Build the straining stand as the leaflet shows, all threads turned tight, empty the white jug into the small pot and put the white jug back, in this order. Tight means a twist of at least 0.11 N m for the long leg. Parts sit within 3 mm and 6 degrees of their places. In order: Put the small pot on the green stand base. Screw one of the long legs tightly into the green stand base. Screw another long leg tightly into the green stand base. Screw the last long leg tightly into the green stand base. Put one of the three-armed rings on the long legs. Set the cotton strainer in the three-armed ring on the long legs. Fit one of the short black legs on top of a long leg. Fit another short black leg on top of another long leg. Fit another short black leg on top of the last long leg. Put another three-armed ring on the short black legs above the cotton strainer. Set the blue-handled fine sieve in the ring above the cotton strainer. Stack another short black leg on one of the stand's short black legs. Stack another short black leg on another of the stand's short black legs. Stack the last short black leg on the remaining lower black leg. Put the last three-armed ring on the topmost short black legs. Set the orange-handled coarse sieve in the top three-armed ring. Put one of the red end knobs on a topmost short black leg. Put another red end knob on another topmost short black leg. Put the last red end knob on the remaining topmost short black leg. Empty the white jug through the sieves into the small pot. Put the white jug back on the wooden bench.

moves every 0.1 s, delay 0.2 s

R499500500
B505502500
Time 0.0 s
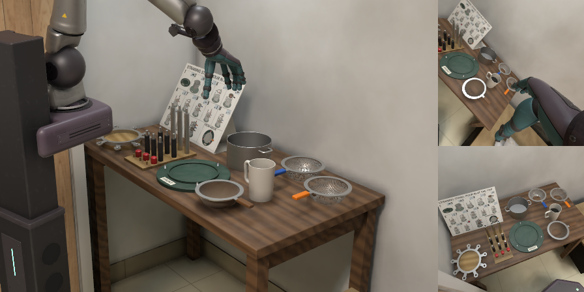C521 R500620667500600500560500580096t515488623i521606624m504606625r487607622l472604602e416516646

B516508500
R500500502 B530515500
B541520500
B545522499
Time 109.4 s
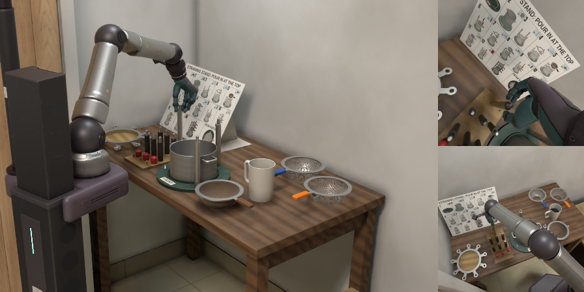C521 R465687830482596481565526571024t515527624i524566625m506566625r490540566l479539559e414602746

hold
hold
Rt500504500i500495500m500495500
Ri500491500
Rt500504500i500496500m500495500
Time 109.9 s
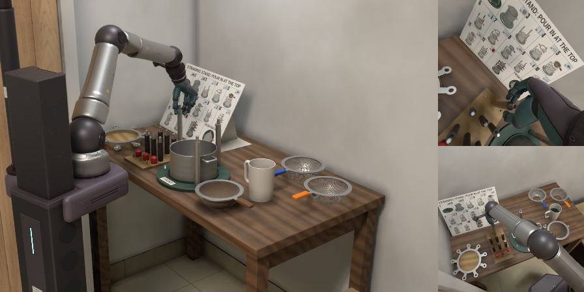C521 R464689830482596481565526571024t515527624i524566625m506566625r490540566l479539559e414603746

Rt500501500i500496500m500495500
Rt501504499i499500499m500499499r500500499
Rt501508498i499497499m500498498r500500497l500500498
Rt501510497m500498498l501500497
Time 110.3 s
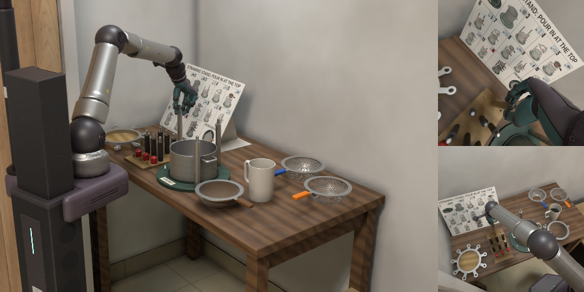C521 R464689830482596481565526571016t515530624i524561625m506561626r490540566l479539559e414603746

R500497499i499495499m500496499r500500497
R500495498m500495499r500500497l501501497
R500489498501497499500m499494498r500500497
R500482498501493499500t501509498r500500497l500500498
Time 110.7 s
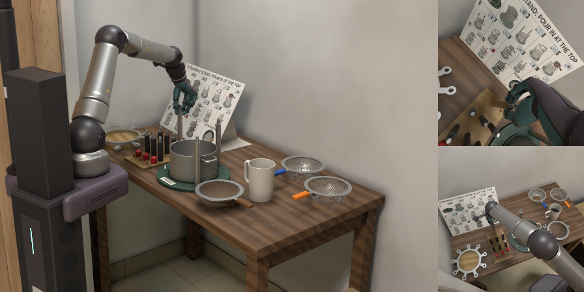C521 R464689830482596481565526571014t515532624i524561625m507562625r490540563l479539557e414603746

R499473496503486499500r500501497l500500498
R499464493504479499500t500510497m500495498l500500498
R498455488505469498500i500494498r500501498l500501498
R497449482506461498500i499493498m500494498r500501498
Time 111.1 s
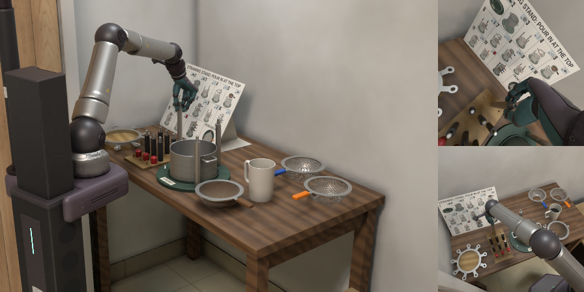C521 R464684830484597481560525576014t515532624i523561625m506561625r490540559l479540554e415600744

R496447474508452498500
R494449466509446499500r500501499l500501499e526477454
R492455457508442500500e525481456
R490463450507441501500e522486461
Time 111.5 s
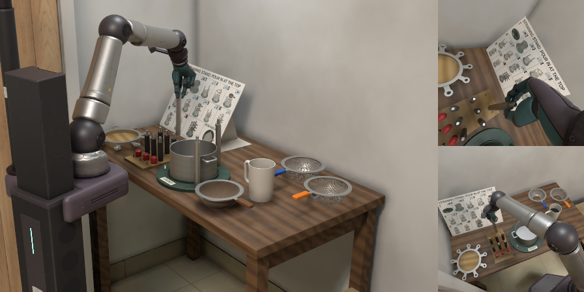C521 R464669825494598483524518595013t515532624i524560625m506560625r490541557l478541552e421591732

R489475445506441502500t500510498m500495498r499501499
R487487441504440503500
R486502442502440502500
R485515445500440501500
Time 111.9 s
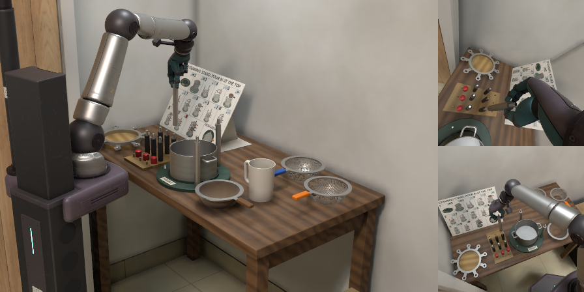C521 R461656810504599491459510591013t515532624i523560625m506560625r490542556l478542551e428585717

R486529451499440500500
R487539458499441499500
R489546467498444499500
R491547475498449498500
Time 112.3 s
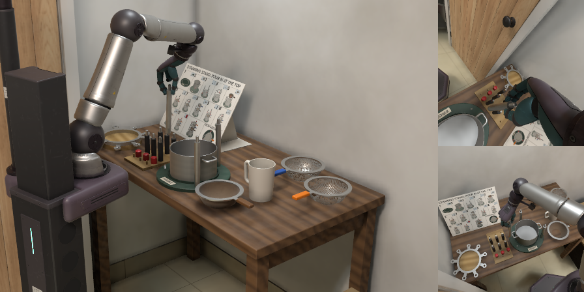C521 R456660792509600497410509543013t514532624i523560625m506560625r490543556l478542551e433585712

R493543482498457497500
R495536488499465497500
R497526493500475498500
R498518496500483499500
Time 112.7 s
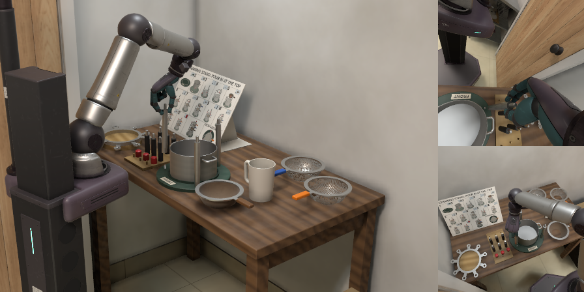C521 R453675783512599502402512484013t514532624i523560625m506560625r490543556l478542551e437589717

hold
R499504498500496500500
hold
hold
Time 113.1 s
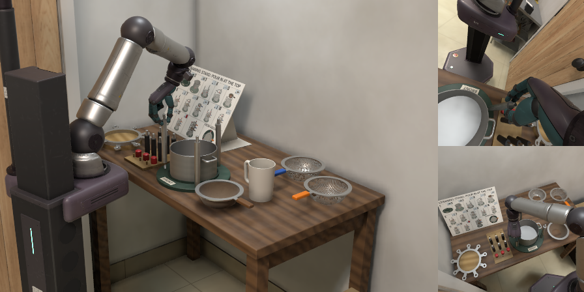C521 R453682782513599505409514461013t514532624i523560625m506560625r490543556l478542551e439591720

hold
hold
hold
hold
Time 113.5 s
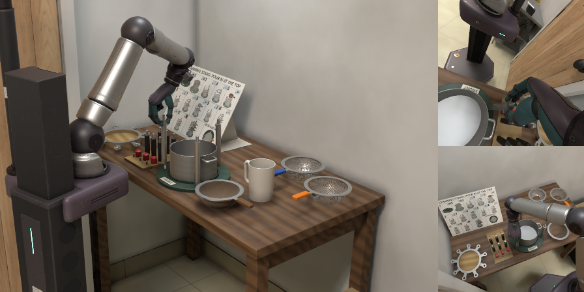C521 R452683782512599505409513460013t514532624i523560625m506560625r490543556l478542551e439591720

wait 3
R501500499
R501501499
R502502500
hold
R502501500
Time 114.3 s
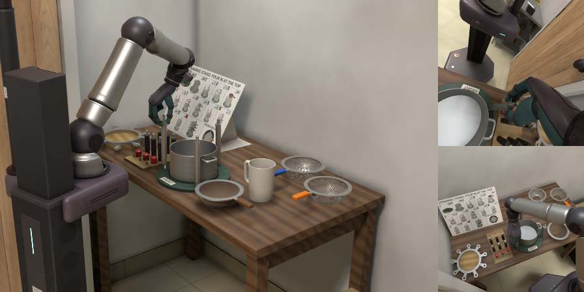C521 R453683782512599505409513460013t514532624i523560625m506560625r490543556l478542551e439592720

R501502500
R501502499
R500503499
R500504499
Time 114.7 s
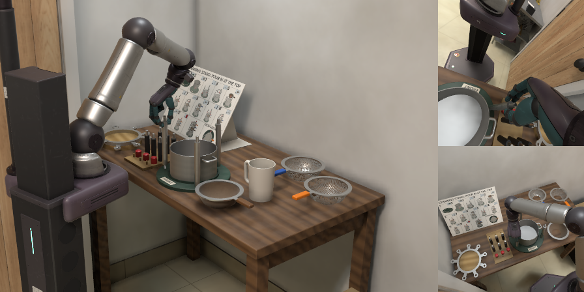C521 R453684782512599505409513460013t514532624i523560625m506560625r490543556l478542551e440592721

R500505499
R499506498501500499500
R498506497502500498500e495498500
R498504496
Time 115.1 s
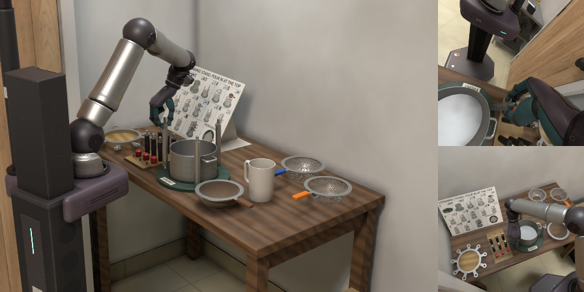C521 R453686782512599505409513460013t514532624i523560625m506560625r490543556l478542551e440593721

R499503498
R500501498
R500501499
hold
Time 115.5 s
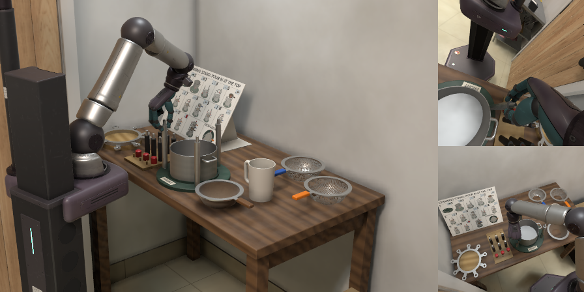C521 R453687782514599507410516460013t514532624i523560625m506560626r490543556l478542551e439592721

hold
R500501499500525500500
R500501500500549500500
R500501500500568500500
R500500500500575500500
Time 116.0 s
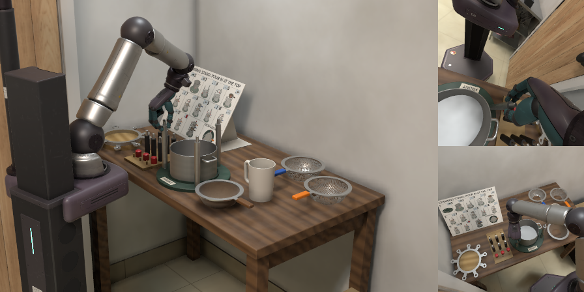C521 R453688782515599505405516473013t514532624i523560625m506560625r490543556l478542551e439592720

R501500501500577500500
R501501501501578500500
R501501500501578500500
R502501499501576500500
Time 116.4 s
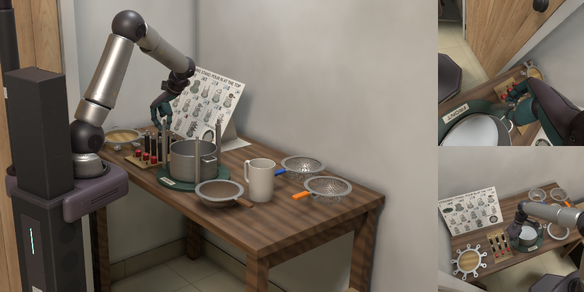C521 R452688782514599491417517553013t513532624i523559625m506560625r490543556l478542551e433586713

R502500499501570500500
R502500499501563500500
R502500498501558500500
R501501498501554500500e463495503
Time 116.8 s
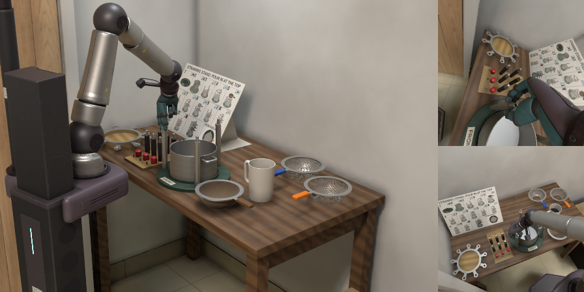C521 R452688782503599484486517598013t513532624i523559625m506560625r490543556l478542551e422579706

R501500498501551499500
R501501498500549499500
R501501498500549500500t503510497i499495499
R501501498500551500500
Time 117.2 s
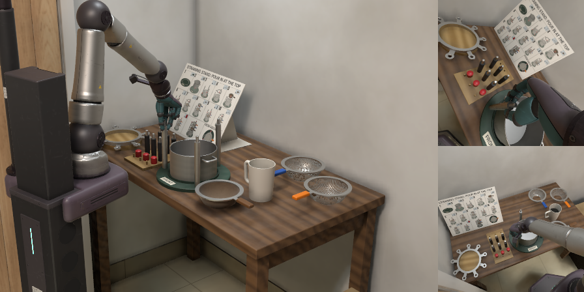C521 R453688782492599486546516587013t513532624i523559625m506560625r490543556l478542551e410577706

R501501498500554499500
R501501497499562499500e445521538
R501500497499569499500
R500500497499574499500
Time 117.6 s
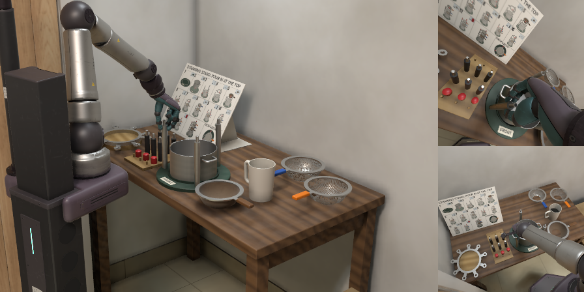C521 R453688782485599493587517546013t514532624i523559626m506560625r490543556l478542551e396579712

R500500497499576499500
R499500497499577499500
R499501498499577500500
R498501498499577500500
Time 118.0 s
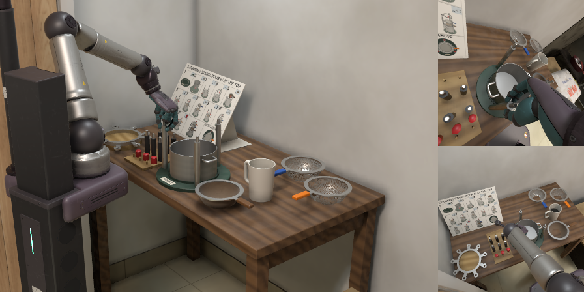C521 R453688782485599506592516465013t514532624i523559626m506560625r490543556l478542551e380590727

R498501498499571500500
R498501499499550501500
R499500499
hold
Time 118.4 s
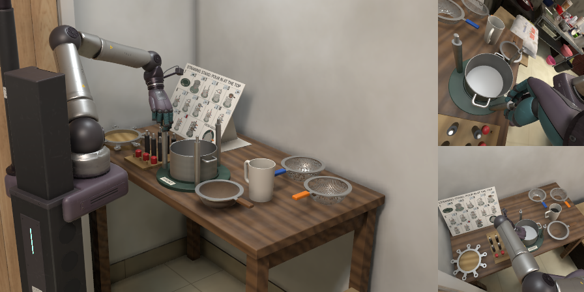C521 R453688782495599515534515407013t514532624i523559626m506560625r490543556l478542551e379603743

hold
R500501499500501500500
hold
hold
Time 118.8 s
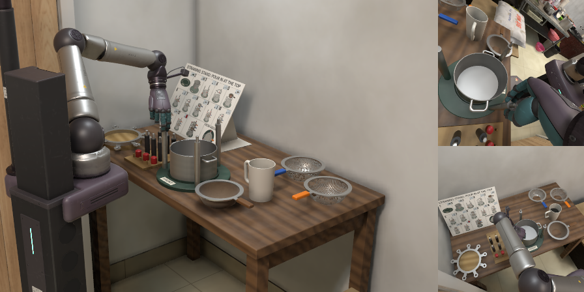C521 R453688782497599515521515403013t514532624i523559626m506560625r490543556l478542551e381606747

hold
Rt501505499i500498499m500498499
Rt500499500i500501500m500501500
Rt500498500i500502500m500502500
Rt500496500i500504500m500504500
hold
Rt500499500
Rt501500500i500503500m500501500r500498503l500500502
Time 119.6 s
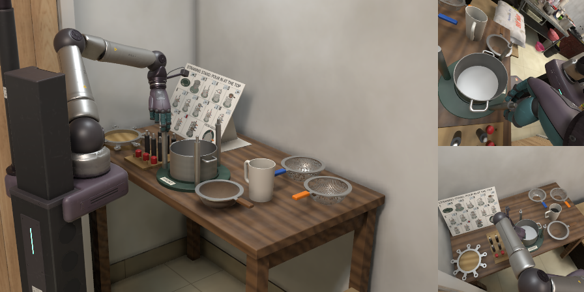C521 R453688782497599515520515403018t514529624i524562626m506563625r490543556l478542551e381606747

Ri500502500r500498506l500499503
R501499499501484500500r500498506l500499503
R501499499501460501500r500500503l501498505
R501499499501439501500r500500502
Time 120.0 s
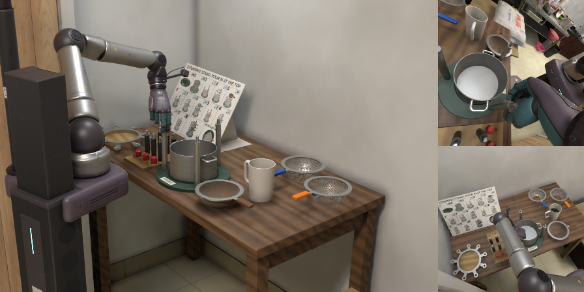C521 R453688782497599515521515403022t514528624i524566626m506565625r490541560l478541554e381606747

R501499499501429501500r500500502l501499504
R501499500501425501500
R500499501501423501500r500500502
R500500501501423501500r500500502
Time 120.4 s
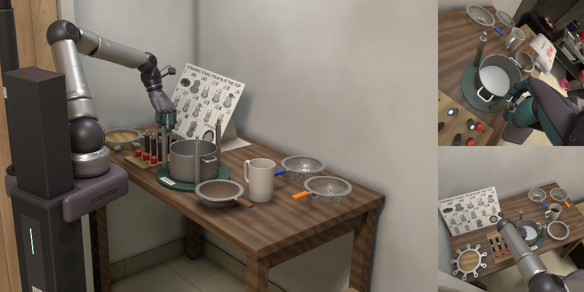C521 R453688782486598511576518438022t514528624i524566626m506565625r490540564l479539558e378598738

R499500501501423501500
R499499501501427501500
R500498501501433500500
R500497500501439500500
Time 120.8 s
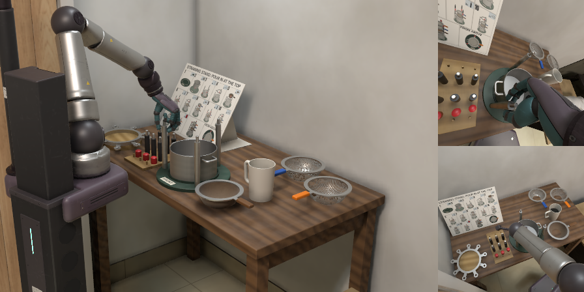C521 R453689782480598495596521520022t514528624i524566626m506565625r490540566l479539559e387585722

R500497500501443500500
R500497500501444500500
R499498500500444501500
R499498500500442501500
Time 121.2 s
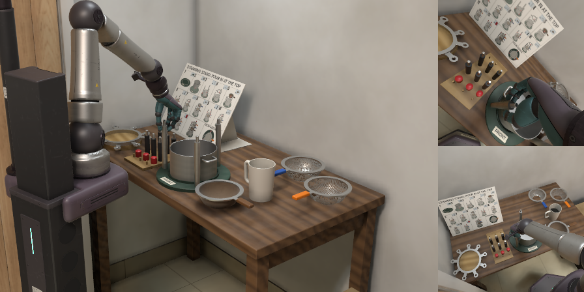C521 R452689782487598482559522578022t514528624i524566626m506565625r490540566l479539559e403579711

R498498500500439501500e534505501
R498498500500434501500
R498499499500429501500
R498499498500426501500
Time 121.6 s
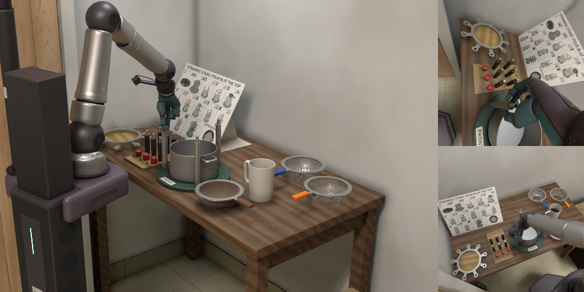C521 R452688782501597477497523597022t514528624i524566626m506565625r490540566l479539559e416579708

R498499497499424501500
R498499497499423500500
R499499496499423500500
R499499496499424499500e517516520
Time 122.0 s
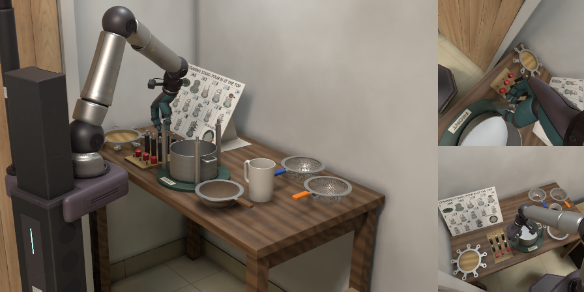C521 R452688782519597485424525560022t514528624i524566626m506565625r490540566l479539559e427583712

R500499495499425499500e511513518
R500500496499442499500e506509514
R501500497499465500500e503506509
hold
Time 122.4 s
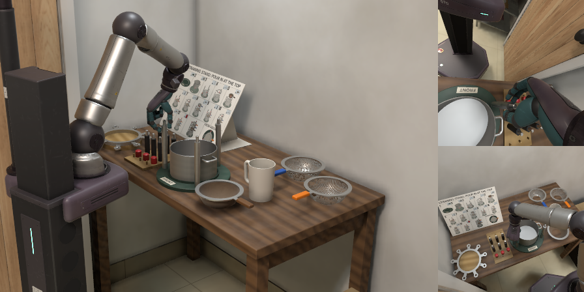C521 R452688782526597506406526480022t514528624i524566626m506565625r490540566l479539559e433588718

hold
R500499499
hold
Rt501505500i500494500m500495500
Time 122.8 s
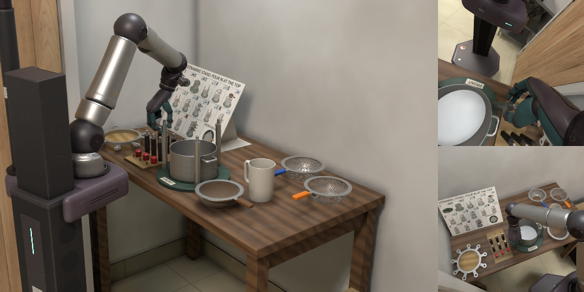C521 R452688782524597510412526460022t514528624i524566626m506565625r490540566l479539559e434589720

hold
Rt500505500i500494500m500495500
Rt500501500i500499500m500499500
Rt501506499i499497499m500498499r500500499
Rt501510497i499495498m500496498r500500497l500500497
R500500499501508500500t501512496m500495497l501500497
R499500501501530500500i499495498r500500497
